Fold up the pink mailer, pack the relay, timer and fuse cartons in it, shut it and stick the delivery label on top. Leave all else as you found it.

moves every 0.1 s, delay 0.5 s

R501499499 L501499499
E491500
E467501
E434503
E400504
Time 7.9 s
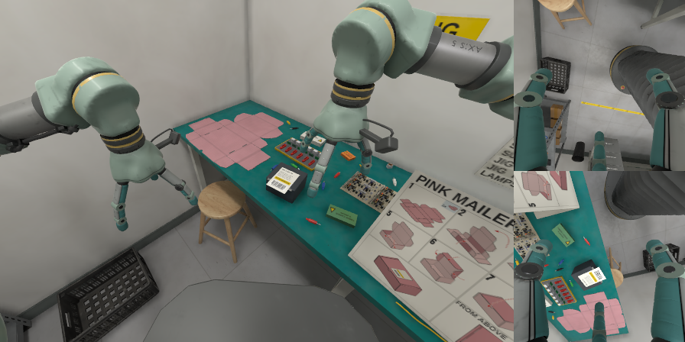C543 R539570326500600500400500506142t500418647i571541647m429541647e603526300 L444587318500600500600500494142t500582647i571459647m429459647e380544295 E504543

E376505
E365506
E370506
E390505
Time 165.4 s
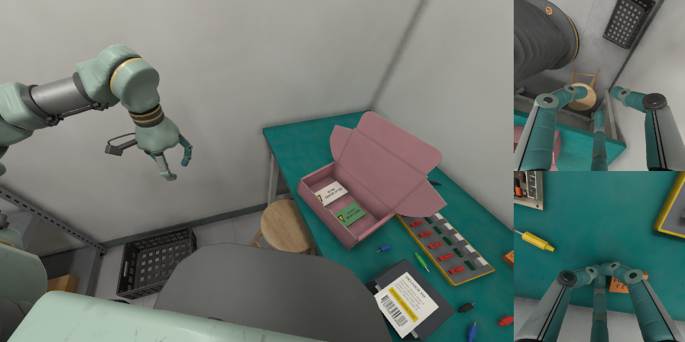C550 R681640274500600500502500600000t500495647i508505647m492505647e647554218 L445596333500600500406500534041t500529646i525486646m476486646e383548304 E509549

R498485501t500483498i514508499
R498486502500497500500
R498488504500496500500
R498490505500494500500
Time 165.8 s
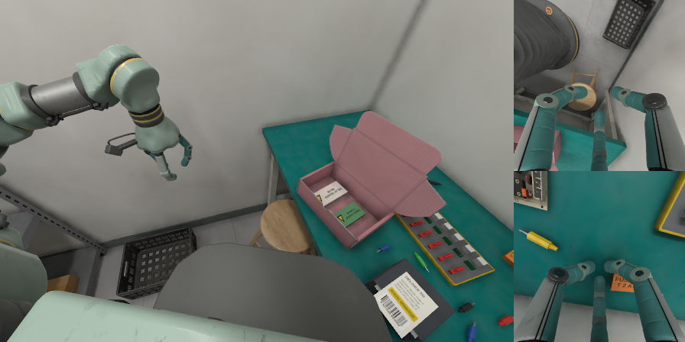C550 R681638273500600500502500600041t500472649i525514648m475515648e646554216 L445596333500600500406500534041t500529646i525486646m476486646e382548304 E509549

R498491507500493500500
R498493508500491500500
R498493509500490500500
R498494509500490500500
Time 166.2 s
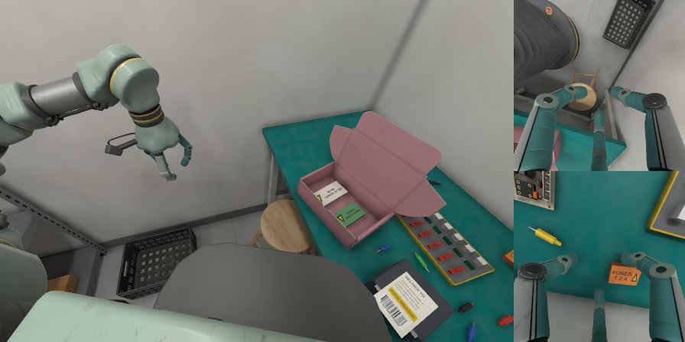C550 R681634274500600500499500600073t500455647i539522647m462522647e646554216 L445596333500600500406500534041t500529646i525486646m476486646e382548304 E509549

R498495510500490500500
R498495510500490500500
R497495510500489500500
R497495510500489500500
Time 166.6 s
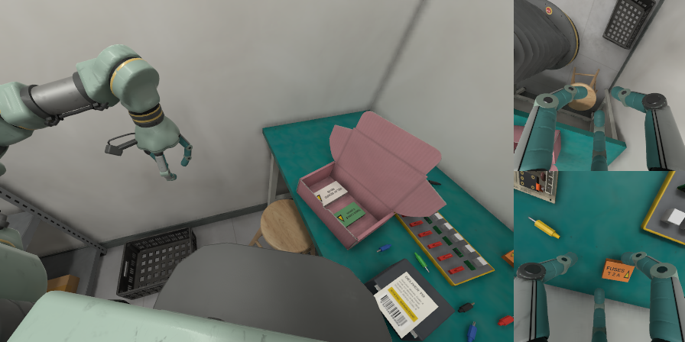C550 R680632277500600500490500599074t500455647i539522647m461522647e646553218 L445596333500600500406500534041t500529646i525486646m476486646e382548304 E509549

R497495509500489500500
R498495509501490500500
R498495510501490500500e500501510 Le501500502
R498495509500491500500
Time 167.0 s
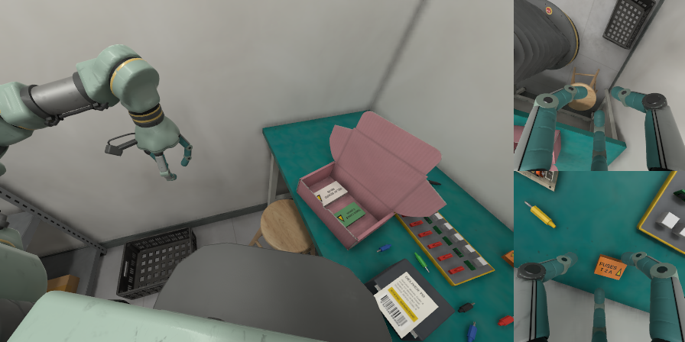C550 R680630280500600499478500597074t500455647i539522647m461522647e647552221 L445596333500600500406500534041t500529646i525486646m476486646e382548304 E509549

R498496505500493499500
hold
hold
R499499499500500500500
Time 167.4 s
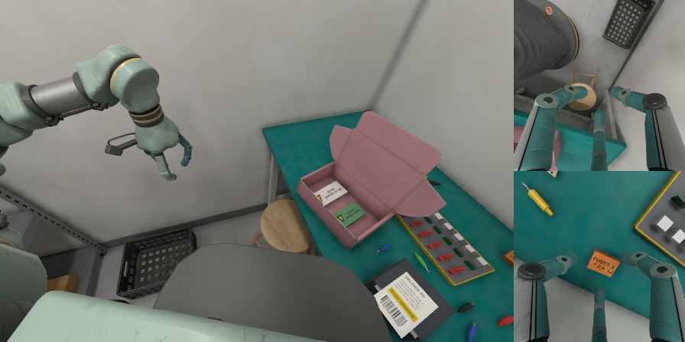C550 R680629284500600500466500594074t500455647i539522647m461522647e647551224 L445596333500600500406500534041t500529646i525486646m476486646e382548304 E509549

R499499499
hold
hold
R499504499
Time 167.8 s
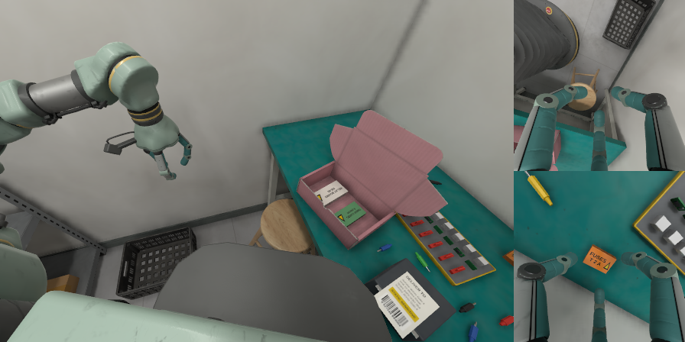C550 R679628285500600500460500592074t500455647i539522647m461522647e647551225 L445595333500600500406500534041t500529646i525486646m476486646e382548303 E509549

R500513499500501500500
R500519499
R500521499
R500519499501501500500
R499517499
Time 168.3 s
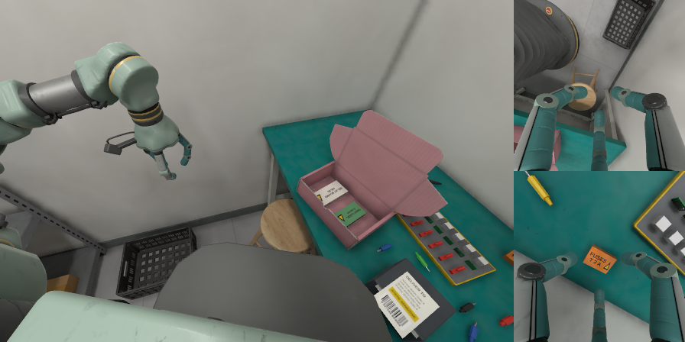C550 R679628285500600500460500592074t500455647i539522647m461522647e647551226 L445596333500600500406500534041t500529646i525486646m476486646e382548304 E509549

R499512499
hold
R499501499
hold
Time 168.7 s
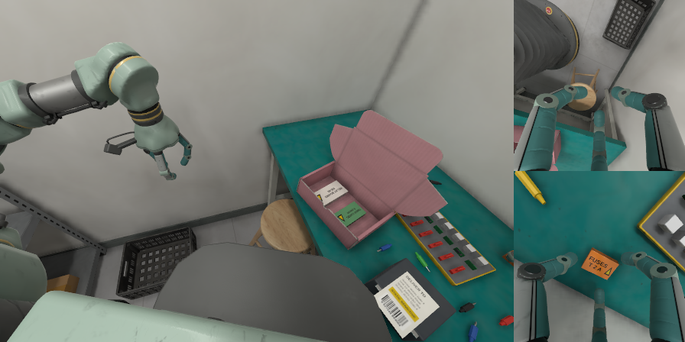C550 R680635285500600499461500592074t500455647i539522647m461522647e646552228 L445596333500600500406500534041t500529646i525486646m476486646e382548304 E509549

hold
Rt500506500i495497500m505497500
Rt500512500i489494500m511494500
R499498499t500512500
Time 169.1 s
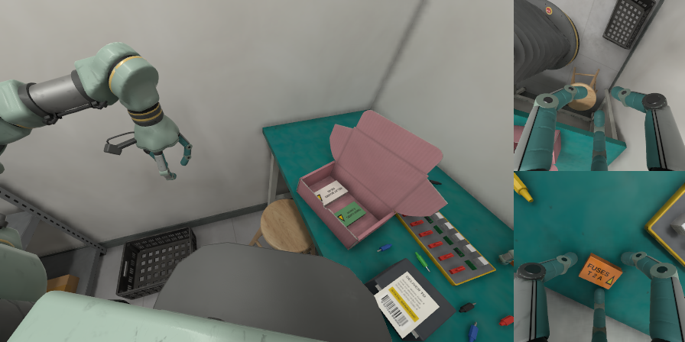C550 R680639285500600500461500592073t500455647i539522647m461522647e646552229 L445596333500600500406500534041t500529646i525486646m476486646e382548304 E509549

Rt500512500i489494500m511494500
Rt500511500i489494500m511494500
Rt500504499i495497498m506497498
Rt500508497i488493495m513492495
Rt500514494i481489491m520488490
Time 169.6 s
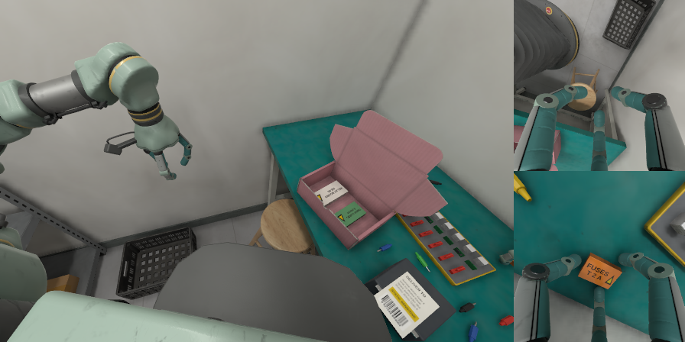C550 R680639286500600500461499592056t500466647i532518647m468518647e647552229 L445596333500600500406500534041t500529646i525486646m476486646e382548304 E509549

Rt500515493i479490490m521489490
Ri480490491
Rt500514494
Rt500513495
